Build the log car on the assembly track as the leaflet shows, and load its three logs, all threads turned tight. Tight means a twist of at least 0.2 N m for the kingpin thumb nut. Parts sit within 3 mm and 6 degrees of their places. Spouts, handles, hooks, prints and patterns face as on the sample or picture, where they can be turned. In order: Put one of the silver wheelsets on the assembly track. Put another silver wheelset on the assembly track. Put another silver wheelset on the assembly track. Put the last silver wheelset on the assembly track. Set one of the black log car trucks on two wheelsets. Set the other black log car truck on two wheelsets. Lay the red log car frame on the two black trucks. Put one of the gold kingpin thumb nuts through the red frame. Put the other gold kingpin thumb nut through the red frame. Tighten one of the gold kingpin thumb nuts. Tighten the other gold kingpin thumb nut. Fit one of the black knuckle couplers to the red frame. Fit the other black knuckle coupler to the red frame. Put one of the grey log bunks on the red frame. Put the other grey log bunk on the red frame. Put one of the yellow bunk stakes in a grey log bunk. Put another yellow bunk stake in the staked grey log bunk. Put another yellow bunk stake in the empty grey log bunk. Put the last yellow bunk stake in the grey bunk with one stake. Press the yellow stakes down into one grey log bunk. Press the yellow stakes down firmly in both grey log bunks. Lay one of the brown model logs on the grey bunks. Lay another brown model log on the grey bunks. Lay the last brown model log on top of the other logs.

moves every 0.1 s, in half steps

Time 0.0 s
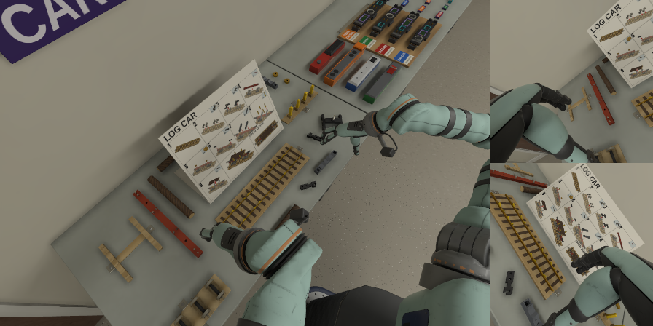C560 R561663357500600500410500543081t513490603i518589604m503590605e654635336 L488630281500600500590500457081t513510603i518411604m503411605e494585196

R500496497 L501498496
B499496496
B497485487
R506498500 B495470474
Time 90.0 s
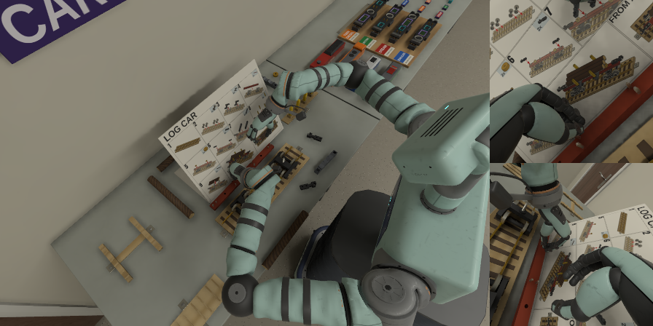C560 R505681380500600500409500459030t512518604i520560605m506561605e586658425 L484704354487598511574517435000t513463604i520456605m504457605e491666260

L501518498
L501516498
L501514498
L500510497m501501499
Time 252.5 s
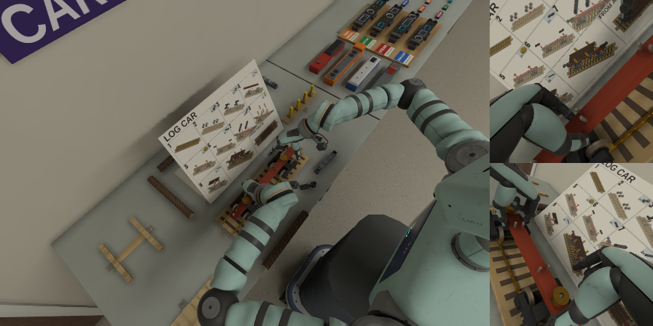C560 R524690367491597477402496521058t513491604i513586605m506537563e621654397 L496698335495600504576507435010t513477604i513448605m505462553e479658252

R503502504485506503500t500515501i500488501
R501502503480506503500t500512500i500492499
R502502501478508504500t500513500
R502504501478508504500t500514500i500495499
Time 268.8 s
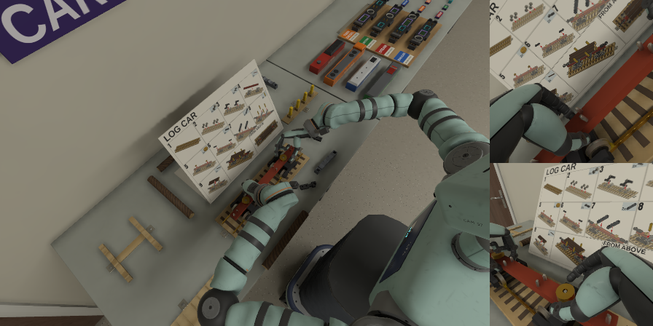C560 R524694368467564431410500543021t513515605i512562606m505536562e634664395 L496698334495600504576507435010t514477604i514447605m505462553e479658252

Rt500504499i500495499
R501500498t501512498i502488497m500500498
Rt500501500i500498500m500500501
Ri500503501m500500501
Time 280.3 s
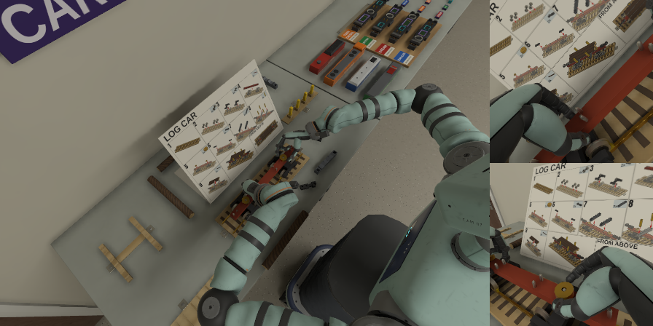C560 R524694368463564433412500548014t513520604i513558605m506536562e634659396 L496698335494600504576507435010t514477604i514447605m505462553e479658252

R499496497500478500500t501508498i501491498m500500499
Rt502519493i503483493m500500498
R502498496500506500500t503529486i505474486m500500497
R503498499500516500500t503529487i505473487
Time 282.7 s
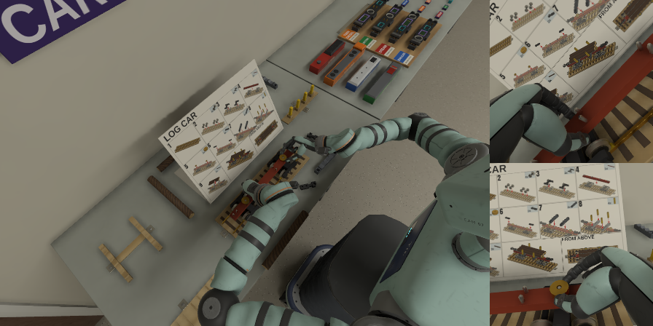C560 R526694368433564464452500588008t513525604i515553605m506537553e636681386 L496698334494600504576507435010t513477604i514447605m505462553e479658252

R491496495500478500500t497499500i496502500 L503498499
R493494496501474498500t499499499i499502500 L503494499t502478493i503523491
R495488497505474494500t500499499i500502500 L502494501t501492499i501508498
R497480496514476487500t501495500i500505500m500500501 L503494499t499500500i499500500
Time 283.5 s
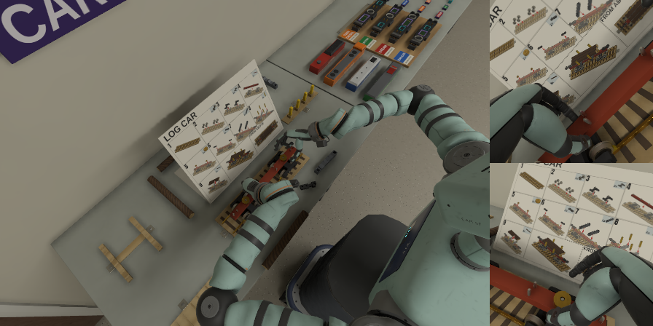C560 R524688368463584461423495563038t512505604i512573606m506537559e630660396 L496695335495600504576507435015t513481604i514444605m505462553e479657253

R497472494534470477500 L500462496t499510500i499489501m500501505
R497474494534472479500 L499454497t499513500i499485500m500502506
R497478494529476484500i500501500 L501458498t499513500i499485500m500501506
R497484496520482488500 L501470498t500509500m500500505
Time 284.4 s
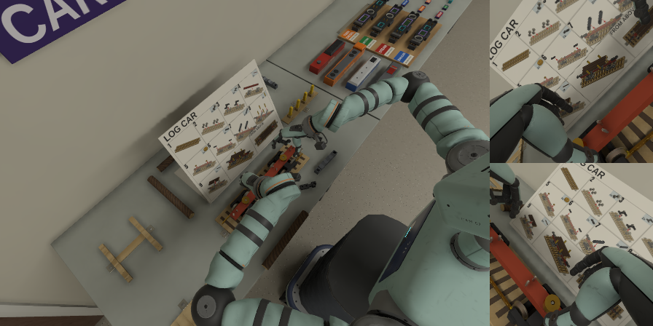C560 R524683368484596479410495543041t513503604i513576605m506537562e620648398 L496686335495600504576507435041t513498605i512424606m505463562e478651254

hold
L502496496
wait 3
Ri500501500m500500501
Rt500497500i502504500m499501510
Rt500492500i504508500m498509527
Rt500489500i505509500m499533540
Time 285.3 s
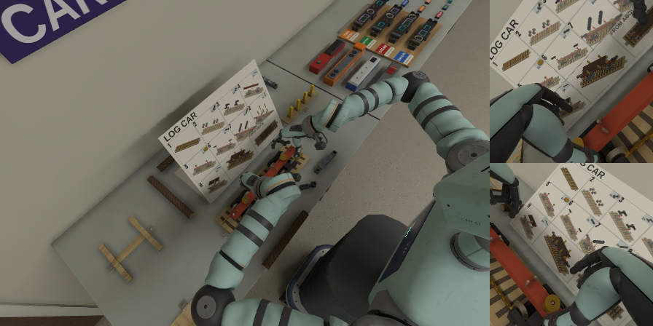C560 R524683368484596479410495543046t513500604i514580606m505537573e620648398 L496686335495600504576507435041t513498605i512424606m505463562e478651253

Rt500490499i505509499m500550532
Ri504506499m501539516
Rm502526502
hold
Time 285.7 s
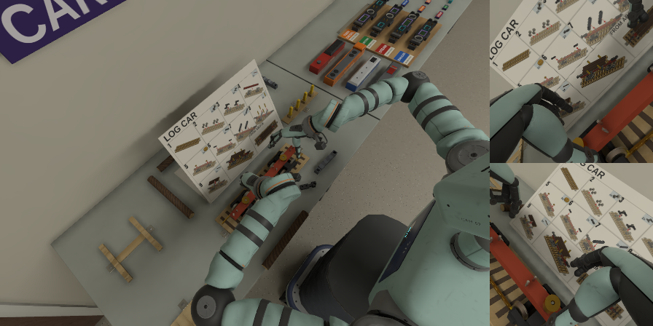C560 R524683368484596479410495543081t513490603i520588605m505584606e620648398 L496686335495600504576507435041t513498605i512424606m505463562e478651253

hold
R506500492503484499500t500505501i500494501m500492500
R509504487504464500500t500511501i500489501m500487500
R514506482506448501500t500513501i500489500m500488500
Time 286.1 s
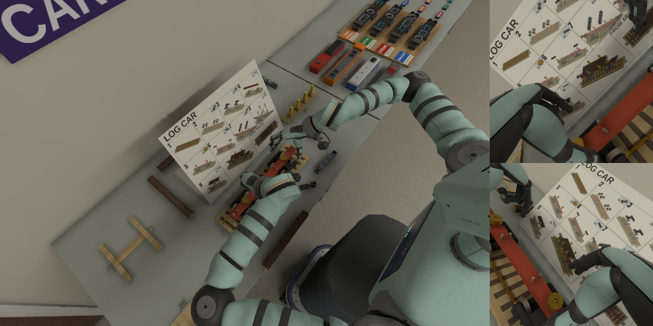C560 R525684366487597479405494531075t513495604i520582606m505582605e621648399 L496686334495600504576507435041t513498605i512424606m505463562e478651253

R517508480507436499500t500512500m500488500
R518508478510430498500t500511500i500493499m500488500
R518508475510426498500t500512500i500489500m500488500
R518510475510424498500t500512500i500488500m500489500
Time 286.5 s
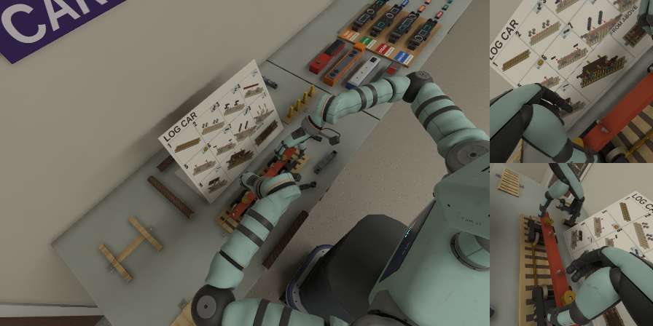C560 R529687362499598481402495479047t513509605i520571605m505567605e622649399 L496686335495600504576507435041t513498605i512424606m505463562e478651253

R518510475509426500500t500510500i500489500m500495500
R520508474508426502500t500503500i500495500m500496500
R520508474507424504500t500503500i500496500
R520510474506424505500t500505499i500497499m500496499
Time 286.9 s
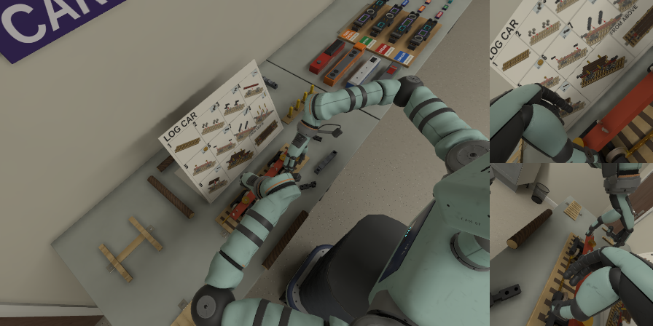C560 R533689358506599488424496435031t513517605i520561605m505561605e616652397 L496686335495600504576507435041t513498605i512424606m505463562e478651253

R520510474505426507500t500501500i500499500m500499500
R522508475505426507500t500501500
R522508475505426507500t500499500
R519510476505428507500
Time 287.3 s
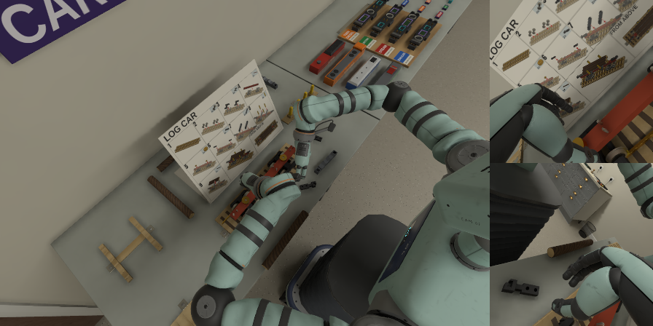C560 R538692352504600496479497402028t513519604i520560605m505559605e608655395 L496686335495600504576507435041t513498605i512424606m505463562e478651253

R518510478505434507500
R516506482504448505500
R512502486503464504500
R508500493502480501500
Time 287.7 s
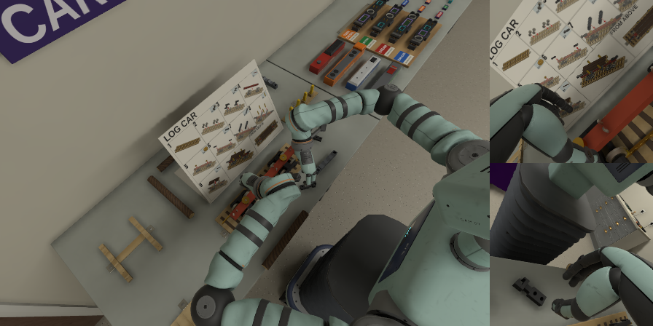C560 R541694349500600500520500402028t513519604i520560605m505559605e602655393 L496686334495600504576507435041t513498605i512424606m505463562e478651253

R504498497502494501500
hold
hold
R502518496
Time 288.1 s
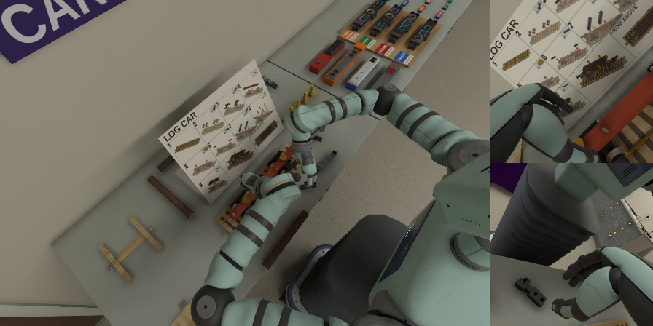C560 R541694348500600500522500403028t513519604i520560605m505559605e602655393 L496686334495600504576507435041t513498605i512424606m505463562e478651253

R504540493
R504556493
R503562495t500502500i500497500m500498500
R502552496t500504500
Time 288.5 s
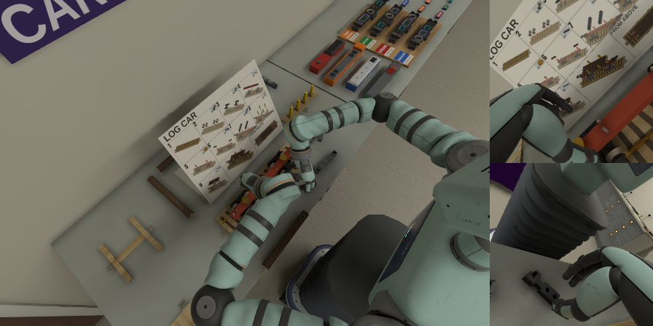C560 R542706347500600500522500403027t513519604i520559605m505559605e602663391 L496686334495600504576507435041t513498605i512424606m505463562e478651253

R503536499t500502500
R501518498500500500500t500504499i500497499m500498499
Rt500500501i501500500m500499500
Rt500499500i500501500
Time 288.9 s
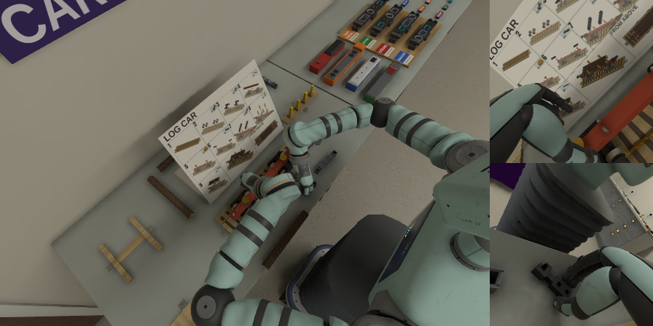C560 R542712347500600500522500403021t513523604i520556605m505557605e603666390 L496686334495600504576507435041t513498605i512424606m505463562e478651253

Rt500501500i500498500m500498500
Rt500504500i500495500m500496500
Rm500496500
Rt500504500i500495500m500496500
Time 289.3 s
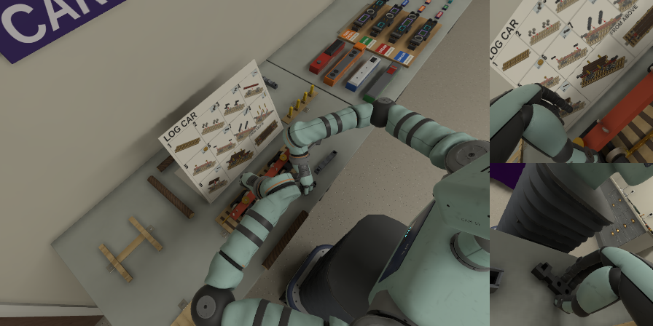C560 R541711347500600500522500402015t513525605i520553605m505553605e603666390 L496686334495600504576507435041t513498605i512424606m505463562e478651253

Rt500504500i500495500m500496500
Rt499500500i500497500m500495500
Rt500504499m500499499
Rt501511496i499496498m500497498
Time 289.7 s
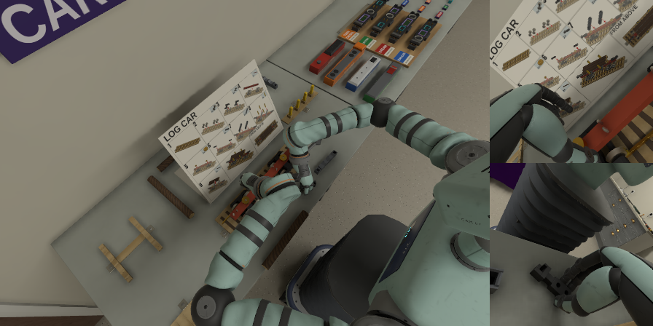C560 R542711347500600500522500402013t513525605i520550606m506551605e603666390 L496686334495600504576507435041t513498605i512424606m505463562e478651253

Rt502518494i498493497m499495497
Rt502518494i498492497m499493497
Ri498491497m499492497
hold
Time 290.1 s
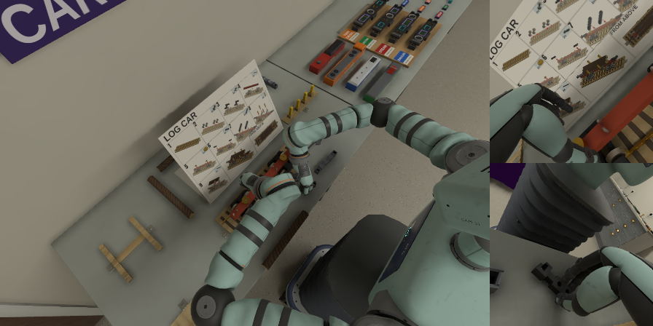C560 R541712347500600500522500402011t513527604i520551605m505551605e603666390 L496686334495600504576507435041t513498605i512424606m505463562e478651253

hold
R501484498500502500500 L483494489500504500500
R497472496500508500500 L463492480498510499500
R483470489500524500500 L441490471499516497500
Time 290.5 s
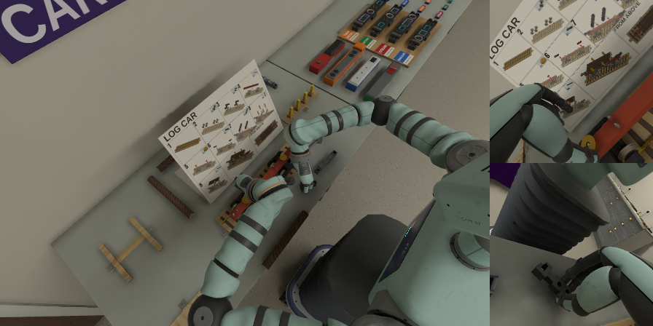C560 R541708347500600500517500401011t513527604i520551605m505551605e603664390 L491685332496600503572505431041t513498605i512424606m505463562e476651249

R469472481500542500500 L422488463499520497500
R456468477500558500500 L411486458496524498500
R449462473500570500500 L408486456496524498500
R447460472499576502500e492496498 L405486457498524499500
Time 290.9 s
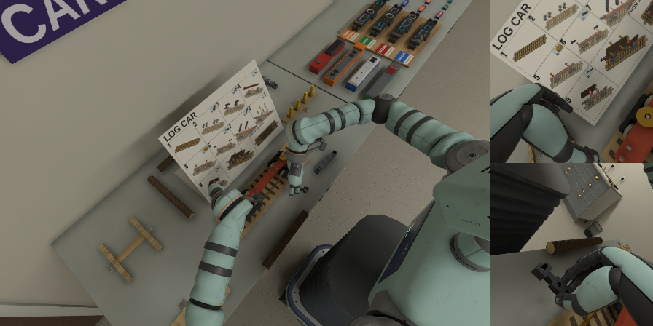C560 R530701342501600500471501404011t513527604i520551605m505551605e602663391 L471683323498600502559503419041t513498605i512424606m505463562e475649231

R445462471499576502500 L407486458498526499500
R445462471499576502500 L415486460496524498500
R444464473499576502500 L422486463496522498500
R442468472499576502500e459480488 L440488473498516499500
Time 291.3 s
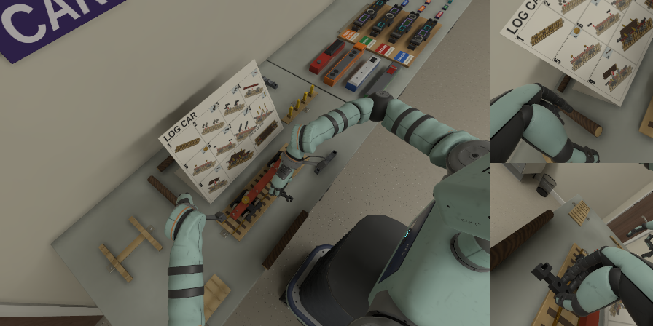C560 R519695337501600500428500431011t513527604i520551605m505551605e597659390 L454681315500600500546500411041t513498605i512424606m505463562e475646222

R442472469502576501500e446482478 L460492481500512500500
R442474469502578501500e436480471 L481494490499506502500
R442478469501578503500
R440482468501576503500
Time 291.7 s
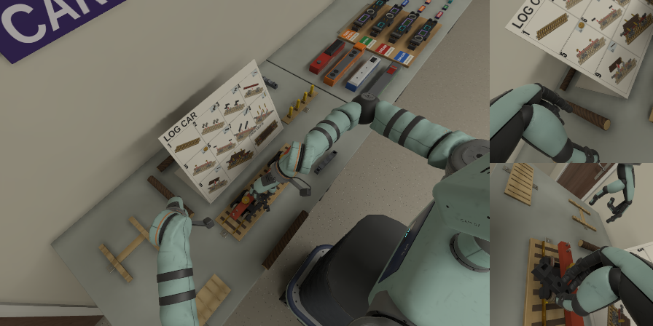C560 R504689329501600499401501489011t513527604i520551605m505551605e583654384 L448680313500600500541500409041t513498605i512424606m505463562e476646221

R439484470501576503500
R437486469502578501500
R438488467502576501500
R445490471502568501500
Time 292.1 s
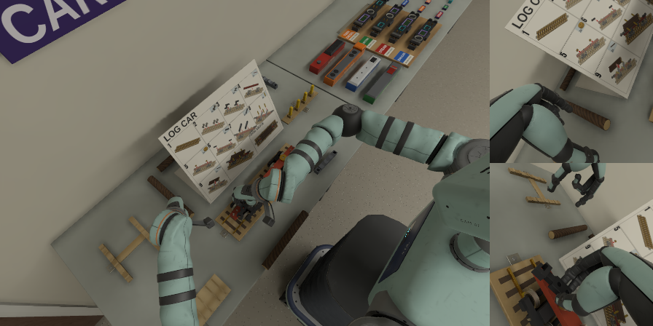C560 R491687323501600499408501539011t513527604i520551605m505551605e566647368 L448680313500600500541500409041t513498605i512424606m505463562e476646221

R456492477502558501500
R473500486502538501500t501516495
R489508494501518503500
R499506497501506503500
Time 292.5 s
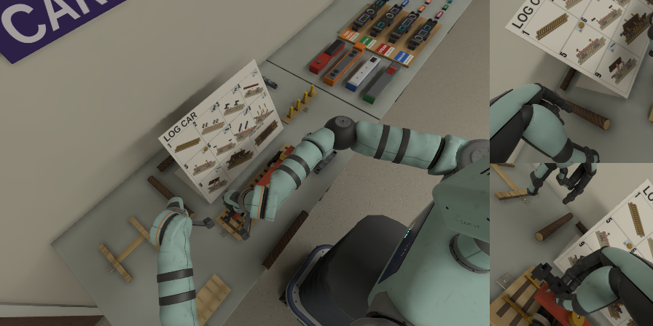C560 R484688320500600499424500565011t512527604i520550605m505551605e558644356 L448680313500600500541500409041t513498605i512424606m505463562e476646221

hold
R504498500502500501500
hold
hold
